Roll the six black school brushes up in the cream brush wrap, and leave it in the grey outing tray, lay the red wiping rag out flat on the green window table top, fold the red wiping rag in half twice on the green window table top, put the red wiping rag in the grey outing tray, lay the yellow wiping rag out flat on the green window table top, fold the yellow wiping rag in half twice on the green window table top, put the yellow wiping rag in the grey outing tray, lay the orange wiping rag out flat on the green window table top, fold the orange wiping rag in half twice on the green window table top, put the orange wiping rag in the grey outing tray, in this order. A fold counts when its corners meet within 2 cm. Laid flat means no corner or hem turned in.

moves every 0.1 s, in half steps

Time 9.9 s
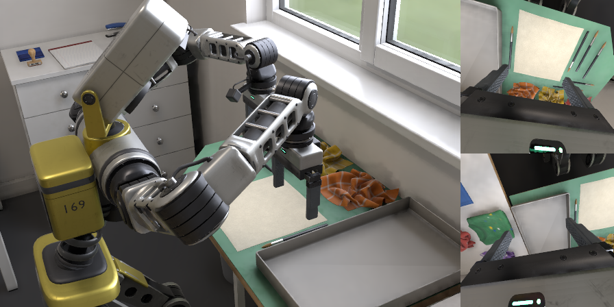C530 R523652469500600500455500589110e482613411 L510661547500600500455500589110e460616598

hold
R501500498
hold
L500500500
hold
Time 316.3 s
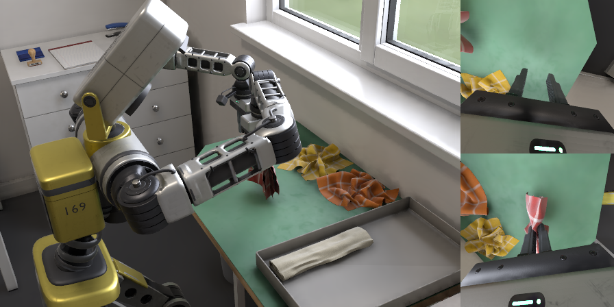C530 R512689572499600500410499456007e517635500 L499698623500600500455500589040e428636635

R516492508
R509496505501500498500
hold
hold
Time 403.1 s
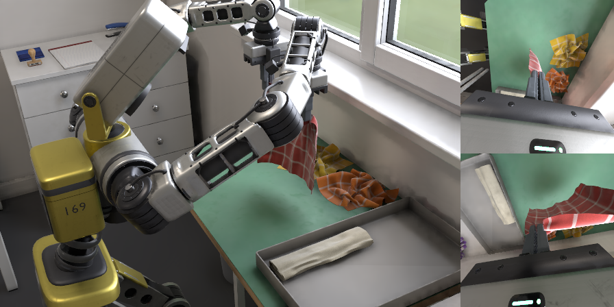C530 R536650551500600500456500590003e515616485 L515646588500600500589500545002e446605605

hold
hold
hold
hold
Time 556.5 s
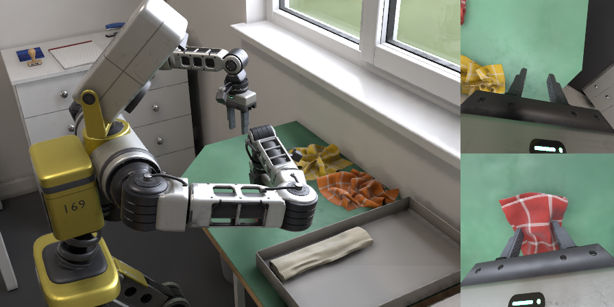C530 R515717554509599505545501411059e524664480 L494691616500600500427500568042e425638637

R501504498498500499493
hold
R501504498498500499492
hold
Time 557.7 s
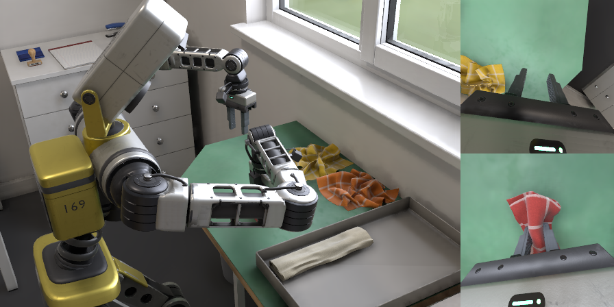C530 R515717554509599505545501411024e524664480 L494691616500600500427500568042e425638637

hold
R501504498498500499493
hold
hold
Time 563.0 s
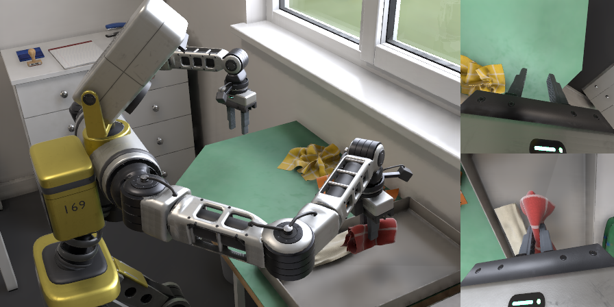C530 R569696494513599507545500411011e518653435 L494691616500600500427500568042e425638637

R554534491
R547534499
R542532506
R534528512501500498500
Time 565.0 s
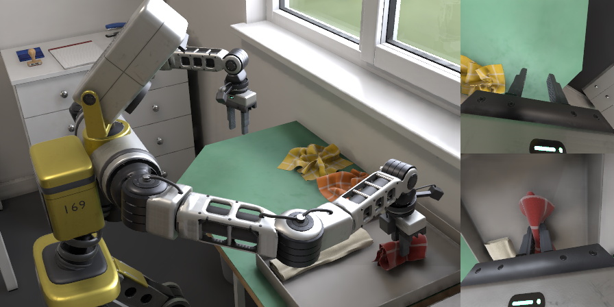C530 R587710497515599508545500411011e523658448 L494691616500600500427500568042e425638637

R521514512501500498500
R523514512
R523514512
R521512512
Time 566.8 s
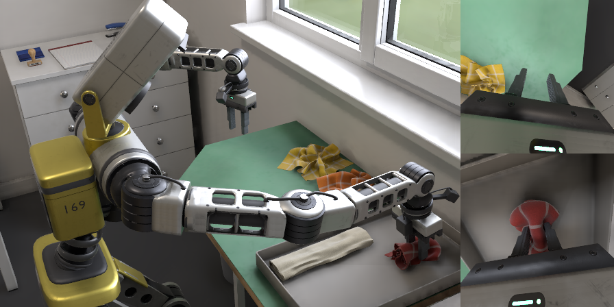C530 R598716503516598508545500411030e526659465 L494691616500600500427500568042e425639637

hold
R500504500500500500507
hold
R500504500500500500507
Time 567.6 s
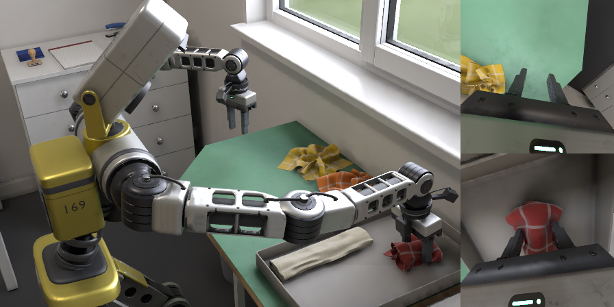C530 R598716503516598507545499411056e525659465 L494691616500600500427500568042e425638637

hold
R500502500500500500507
hold
R500502500500500500506
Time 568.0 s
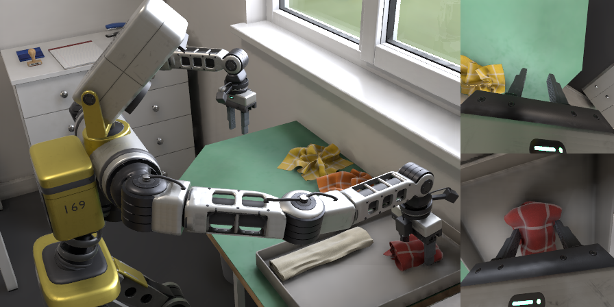C530 R598716503516598508545500411070e525659465 L494691616500600500427500568042e425638637

hold
R500502500500500500507
hold
R500502500500500500507
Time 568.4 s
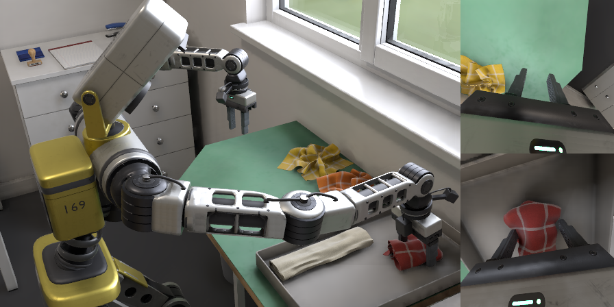C530 R598716503516598508545500411083e525659465 L494691616500600500427500568042e425638637

hold
hold
hold
R500498500
R498488499
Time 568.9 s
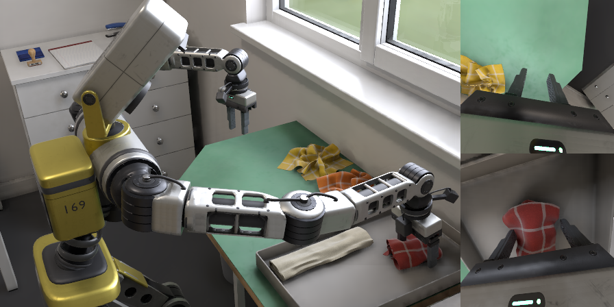C530 R598716503516598508545500411090e525659465 L494691616500600500427500568042e425638637

R496476499
R491464495
R486458493
R479456488
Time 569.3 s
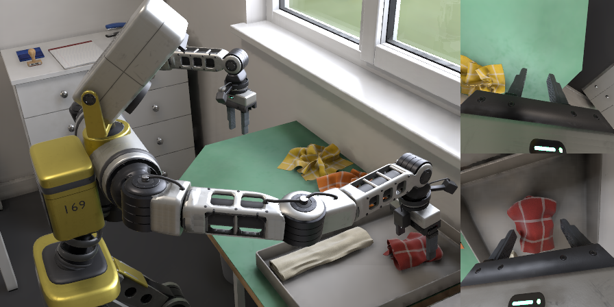C530 R596708502516598508545500411090e525656460 L494691616500600500427500568042e425638637

R471458486
R463462483
R460466480
R460474480499500502500
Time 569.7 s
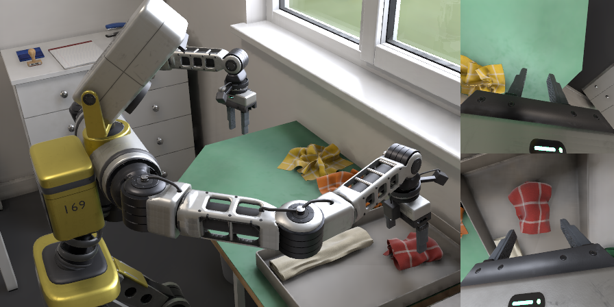C530 R588700498516598508545500411090e524654449 L494691616500600500427500568042e425639637

R462480481
R467486485
R473490487
R484496492
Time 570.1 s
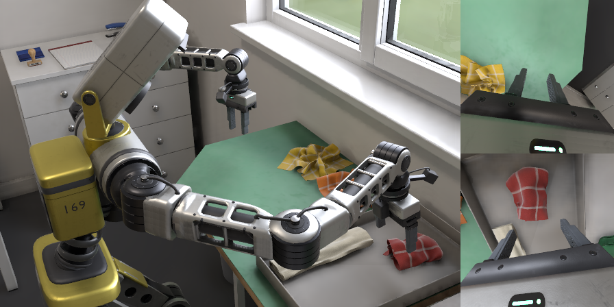C530 R581698494516598508545500411090e521653442 L494691616500600500427500568042e425639637

hold
hold
hold
R500500500498488499500
R498500499496476499497
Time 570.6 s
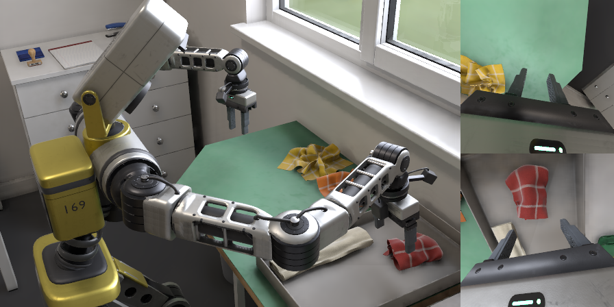C530 R581698494516598508548499412090e521653441 L494691616500600500427500568042e425638637

R496500499495470496500
R496500499495468496500
R496500499495468496500
R496502499495468496500
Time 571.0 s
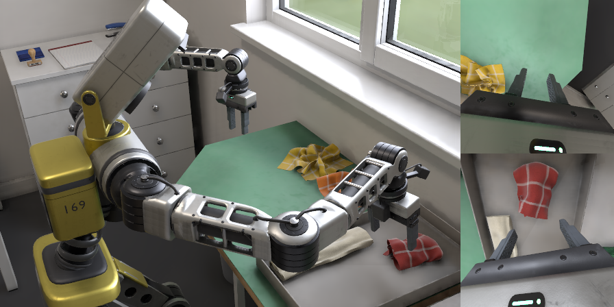C530 R580698494516598508566495425087e520653440 L494691616500600500427500568042e425638637

R496502499495468496500
R496502499495466496497
R496502499496466494500
R494502498496466494500
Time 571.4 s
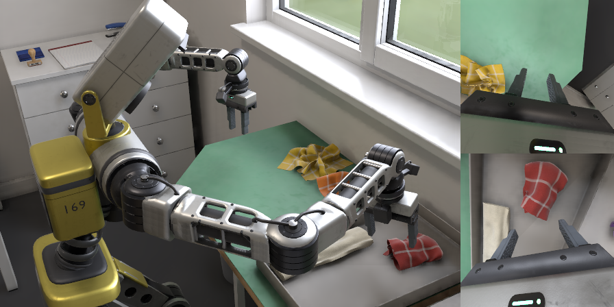C530 R580698494518598508582490444084e520653438 L494691616500600500427500568042e425638637

R494502498496466494500
R496502499496466494497
R496502499494466494500
R496502499494466494500
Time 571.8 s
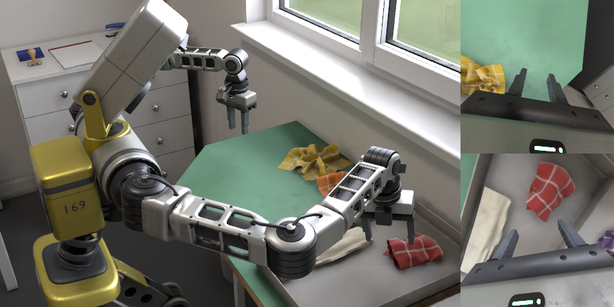C530 R578698494520598509593484467081e519653436 L494691616500600500427500568042e425638637

R496502499494464494500
R496502501494464494500
R496502501494464494500
R494502500494464494496
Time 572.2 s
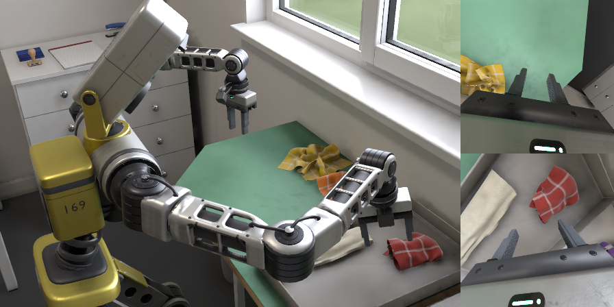C530 R578699494522597511597478494081e518654434 L494691616500600500427500568042e425638637

R494504498494464492500
R496504499494464492500
R496502499492464493500
R496502501492464493500e496492492
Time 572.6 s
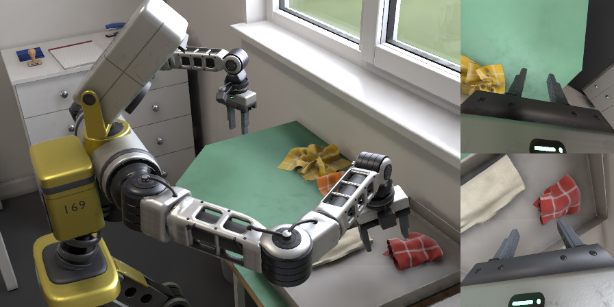C530 R577700493525596512594473521077e516654432 L494691616500600500427500568042e425638637

R497502501492466491500
R498502499492466491496
R496504499492464491500
R496504501492464491500
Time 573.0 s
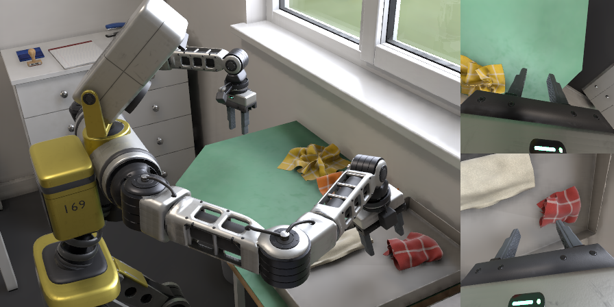C530 R576700493528595513583469546073e515653430 L494691616500600500427500568042e425638637

R497502501492464491500
R497502501490464492500
R498502499490466492500
R498502499491466490496
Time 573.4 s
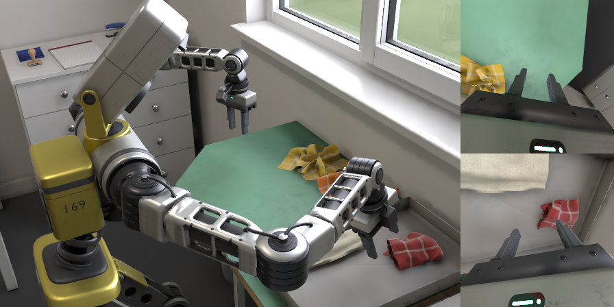C530 R575701493530594514566469568073e515653429 L494691616500600500427500568042e425638637

R497502501491466490500
R499502502491466490500
R500504500490466492500
R498504499490466492500
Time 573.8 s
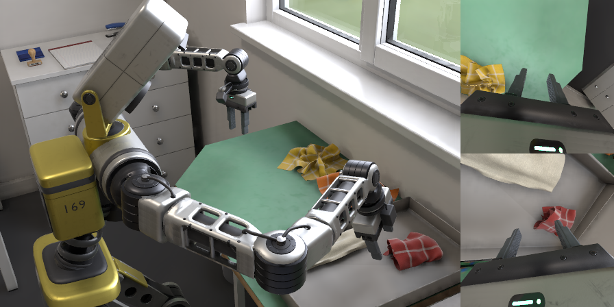C530 R575701494533593516544470585069e514653427 L494691616500600500427500568042e425638637

R497502501490466492500
R499502502491468490497
R500502500488468492500
R500502500488468492500
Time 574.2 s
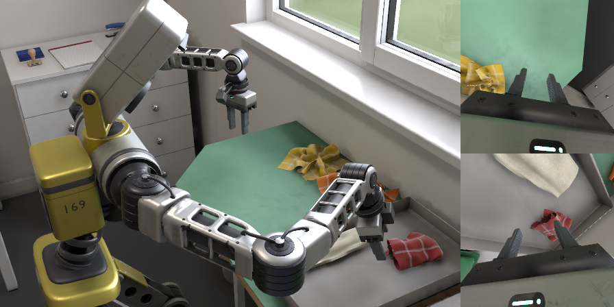C530 R575702494534592517520475595066e513654426 L494691616500600500427500568042e425638637

R501500503490468492500
R501502503490468492497
R502502501490470492500
R502502501488470492500
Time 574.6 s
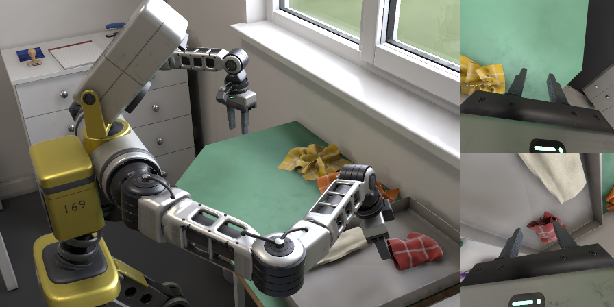C530 R575702494536592518496482598063e513654426 L494691616500600500427500568042e425638637

R502500501487470494500
R501500503489472494497
R501500503489472494500
R502500501489474494500
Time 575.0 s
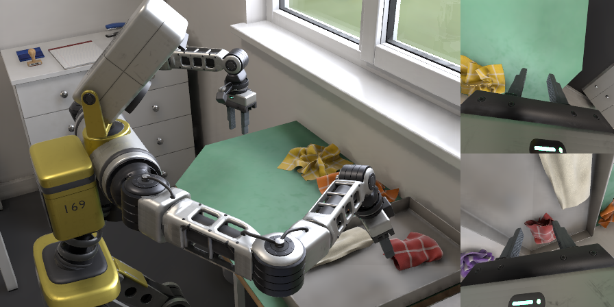C530 R575702494536591518474492596060e513654426 L494691616500600500427500568042e425638637

R502500501495484496500
R500500500498494499500
R500500500
hold
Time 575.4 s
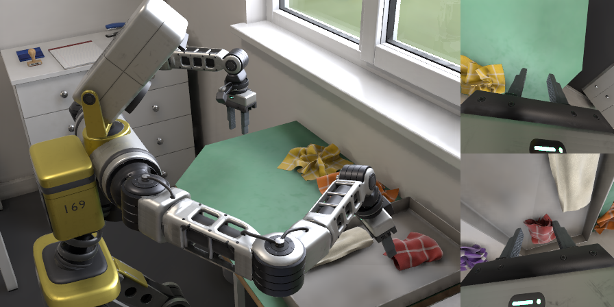C530 R576702494536591518467495594060e513654426 L494691616500600500427500568042e425638637

R500500500500504500500
R502500505501514504500
R505498510502526511496
R506496513502534513500e519490530
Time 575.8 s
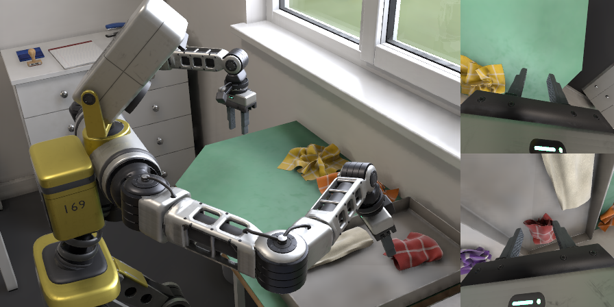C530 R576702495534593515477493597058e515654429 L494691616500600500427500568042e425638637

R508496513502536513496
R509498516502536513500
R511500518502534513500
R513500519501534511500
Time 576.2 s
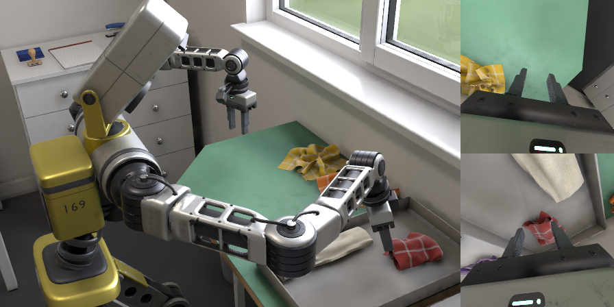C530 R578702499528596508503491600054e519652437 L494691616500600500427500568042e425638637

R514502522502534511496
R516506522502534513500
R514508520502534513500
R515508518502534513500
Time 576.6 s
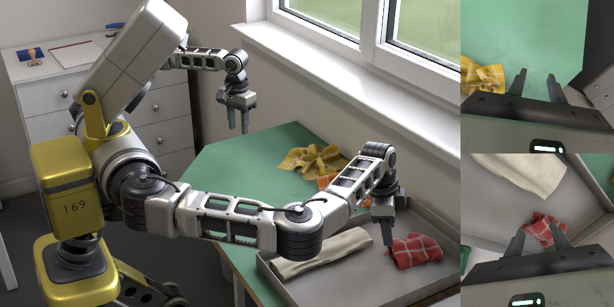C530 R581703503520598503529491595050e523652447 L494691616500600500427500568042e425638637

R516510516502534513496
R514512515502534513500
R513514513501534511500
R511512510501534511500
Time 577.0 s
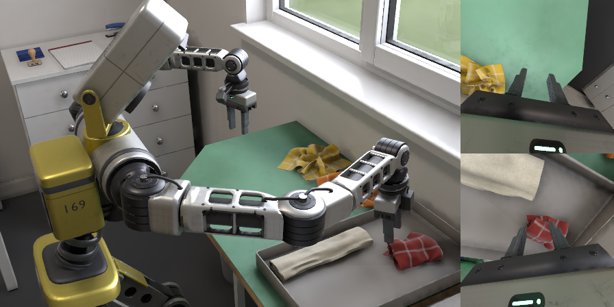C530 R584705506511599500553494585046e525653457 L494691616500600500427500568042e425638637

R509512510502534513496
R508510507502534513500
R506510506501532511500
R505512504502520507500
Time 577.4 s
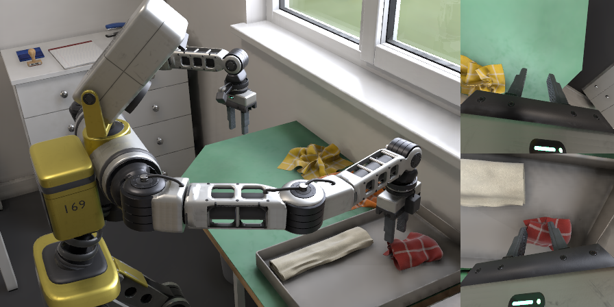C530 R586707508501600499573499569042e526653467 L494691616500600500427500568042e425638637

R502518501501508503500
R501522498
R500526500
R502528501
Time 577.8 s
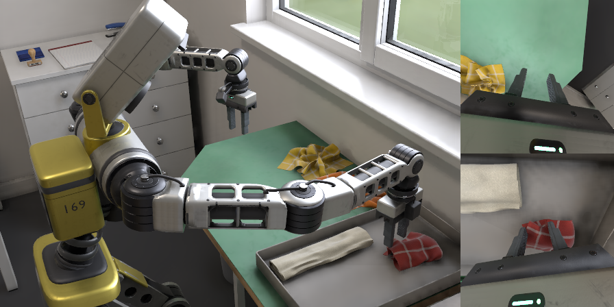C530 R586712508500600500575500566042e526655468 L494691616500600500427500568042e425638637

R500530500
R500524500
R500518500
R500512500
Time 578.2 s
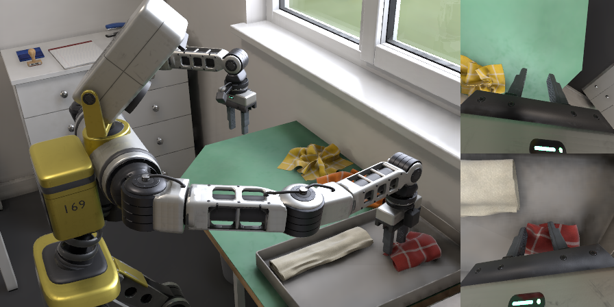C530 R586716508500600500575500566042e526658469 L494691616500600500427500568042e425638637

hold
R501508498500500500492
hold
hold
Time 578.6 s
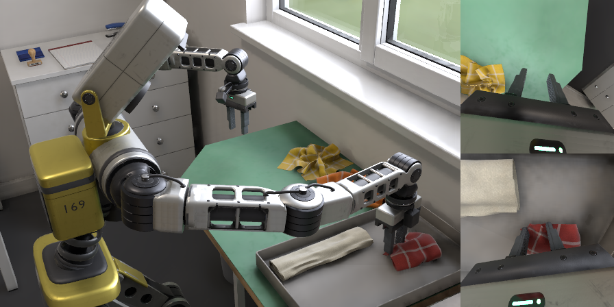C530 R586716508500600500575500566035e526658469 L494691616500600500427500568042e425638637

hold
R500508500500500500494
hold
hold
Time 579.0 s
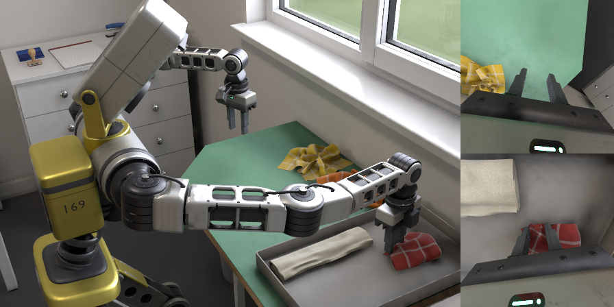C530 R586716508500600500575500566030e526658469 L494691616500600500427500568042e425638637

R502508501500500500493
hold
R500508500500500500493
hold
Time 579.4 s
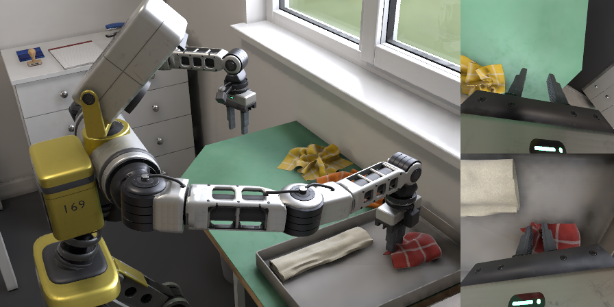C530 R586716508500600499575500566019e526658469 L494691616500600500427500568042e425638637

hold
hold
R500508500500500500493
hold
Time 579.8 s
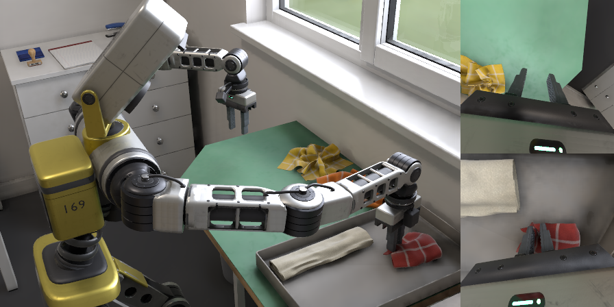C530 R586716508501600499575500566013e526658469 L494691616500600500427500568042e425638637

hold
hold
R500508500502500501494
R500508500502500501493
hold
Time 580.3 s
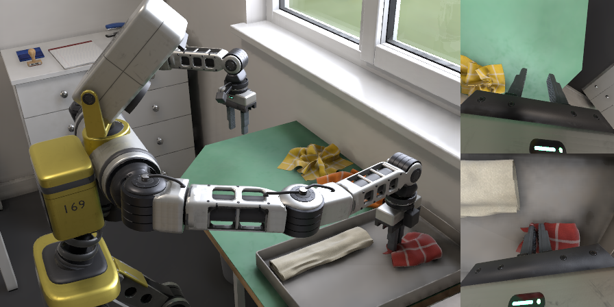C530 R586716508501600500575499566007e526658468 L494691616500600500427500568042e425638637

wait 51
R501496498
R499484496
R498470493
R496460494501500498500
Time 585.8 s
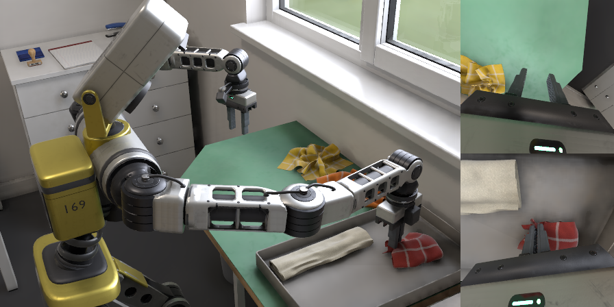C530 R586713508500600500575500566003e526656467 L494691616500600500427500568042e425638637

R496454494
R496452492501500498500
R494448492501500498500
R492444491
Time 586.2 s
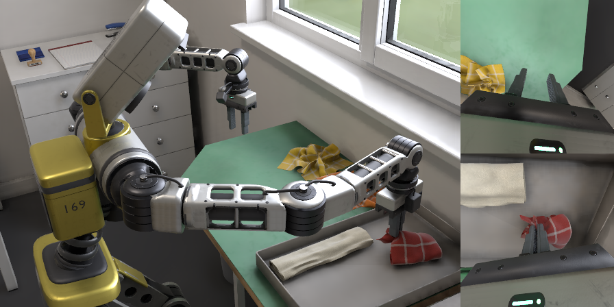C530 R585703506502600501575498566003e526652463 L494691616500600500427500568042e425638637

R491442489501500498500
R489440488
R487436487501500498500
R486434487
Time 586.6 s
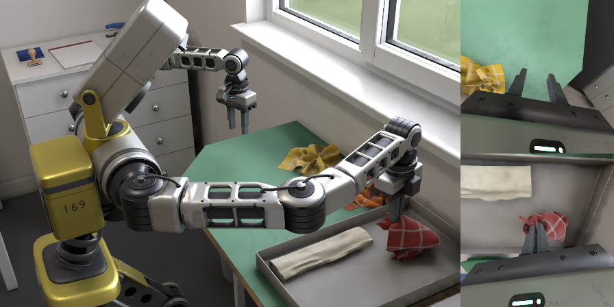C530 R583690504504600501575496566003e525647458 L494691616500600500427500568042e425638637

R484432486
R482432485503500499500
R481432483
R479432480
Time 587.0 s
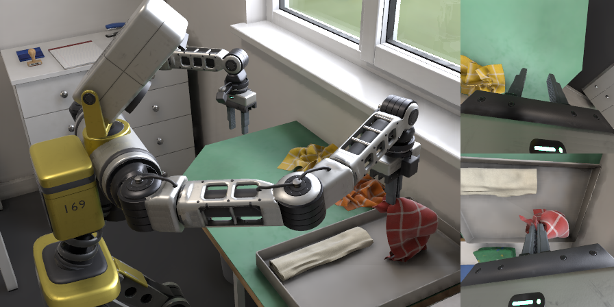C530 R579675500505600502575495566003e524641453 L494691616500600500427500568042e425638637

R476432483500500500500
R474434483501500498500e487466477
R474436483e484454478
R474438483501500498500e481450476
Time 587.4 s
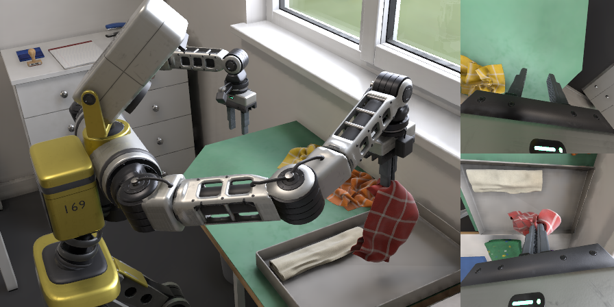C530 R574661496506600503575494566003e522633449 L494691616500600500427500568042e425638637

R474440485e481454481
R472444484e479458480
R470448483501500498500e481462481
R470452483e479466480
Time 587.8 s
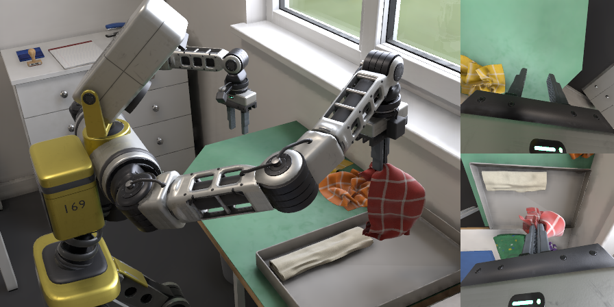C530 R568649493508600503575492566003e517624444 L494691616500600500427500568042e425638637

R471456486e479470482
R473460487e480472485
R474466489501500498500e481474483
R474470489e479476482
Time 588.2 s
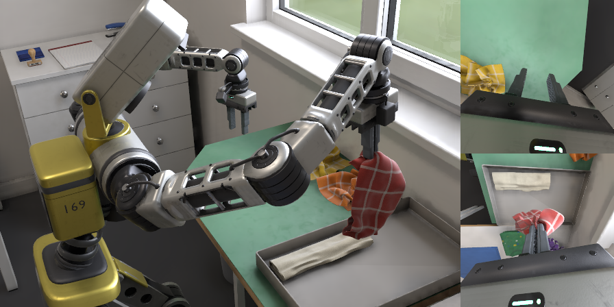C530 R562640490509600504574491566003e513618441 L494691616500600500427500568042e425638637

R475474492503500499500e480476485
R479480493e481480487
R489488496e488490492
Re496496499
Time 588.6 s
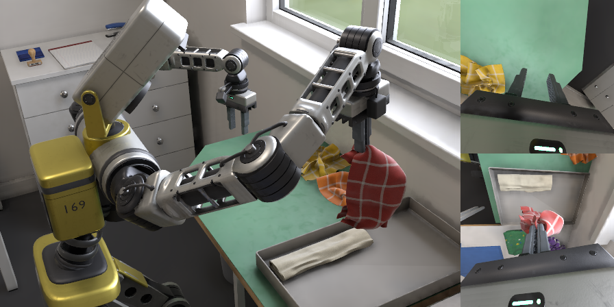C530 R558636488509599505574490566003e509614438 L494691616500600500427500568042e425638637

R500500500
hold
hold
hold
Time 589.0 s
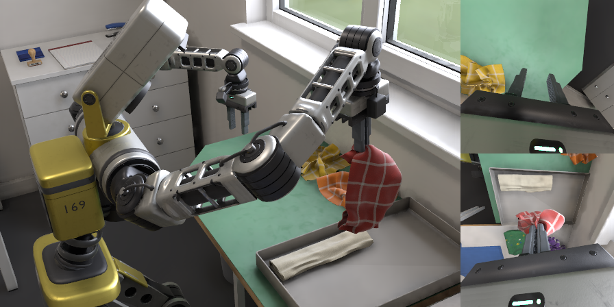C530 R558636488509599505574490566003e509614438 L494691616500600500427500568042e425638637

hold
hold
hold
hold
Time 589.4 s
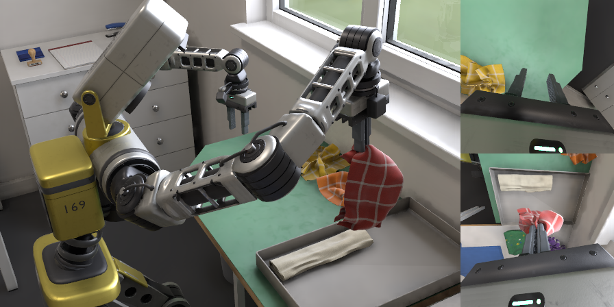C530 R558636488509599505574490566003e509614438 L494691616500600500427500568042e425638637

hold
hold
hold
hold
